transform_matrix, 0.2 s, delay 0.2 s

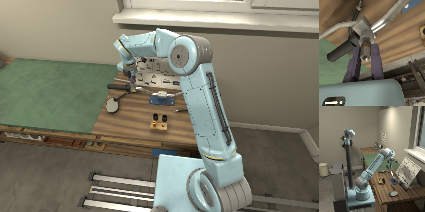R 521 400 154, 0 -1 -100, -39 -92 1, 19. Base. Camera 12 193 647, 58 7 -81, 12 -99 0
matrix: 0.922 -0.387 -0.002 0.521 -0.387 -0.922 -0.007 0.400 0.000 0.007 -1.000 0.154; gripper: 0.019
base: 0.000 0.000 0.000

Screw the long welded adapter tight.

matrix: 0.922 -0.387 -0.001 0.521 -0.387 -0.922 -0.005 0.400 0.001 0.005 -1.000 0.155; gripper: 0.000
